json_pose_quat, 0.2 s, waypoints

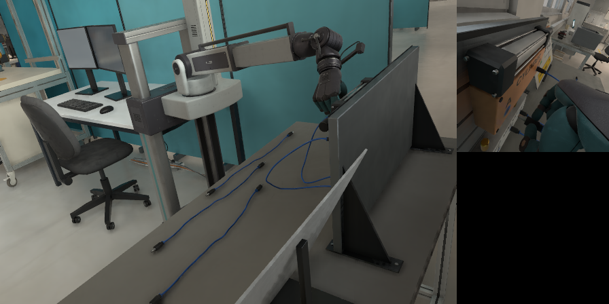R 901 -185 215, 36 7 -93, 17 -98 0, 0, tips 19 36 104, 19 58 103, 7 33 70, -8 29 64, -17 31 57. Base. Camera 1387 -1028 592, -69 59 -42, 69 70 -15
{"arm": {"position": [0.901, -0.185, 0.215], "rotation": [0.018, -0.978, -0.085, -0.188], "gripper": 0.000, "thumb": [0.019, 0.036, 0.104], "index": [0.019, 0.058, 0.103], "middle": [0.007, 0.033, 0.070], "ring": [-0.008, 0.029, 0.064], "little": [-0.017, 0.031, 0.057]}, "base": [0.000, 0.000, 0.000]}

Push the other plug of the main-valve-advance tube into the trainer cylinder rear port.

{"arm": {"position": [0.899, -0.184, 0.215], "rotation": [0.018, -0.979, -0.085, -0.187], "thumb": [0.019, 0.038, 0.102], "index": [0.019, 0.056, 0.102], "middle": [0.007, 0.033, 0.071], "little": [-0.016, 0.031, 0.058]}}
